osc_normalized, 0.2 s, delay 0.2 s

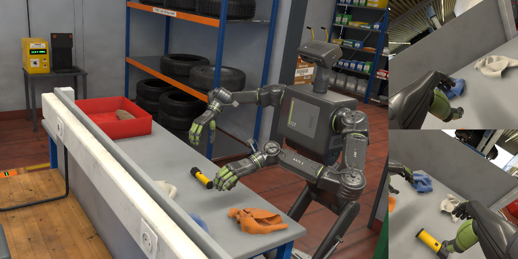R 510 -155 1041, 10 19 -98, 98 12 13, 69, tips 15 5 124, 21 89 126, 4 89 126, -13 90 122, -27 91 109. L 578 90 970, 39 -18 -90, -92 1 -40, 55, tips 15 -13 124, 21 -82 125, 4 -84 125, -13 -82 122, -27 -82 111. Base. Camera 1393 1080 1670, -52 -78 -36, -84 53 8

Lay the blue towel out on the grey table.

[0.002, -0.047, 0.007, 0.003, -0.015, 0.017, -0.46, 0.000, 0.000, 0.000, 0.000, 0.000, 0.000, 0.000, 0.000, 0.000, 0.000, 0.000, 0.000, 0.000, 0.000, 0.000, 0.038, 0.013, -0.033, 0.007, -0.063, -0.006, 0.16, 0.000, 0.000, 0.000, 0.000, 0.010, 0.000, 0.000, 0.014, 0.000, 0.000, 0.000, 0.000, 0.000, 0.000, 0.000, 0.000, 0.000, 0.000]
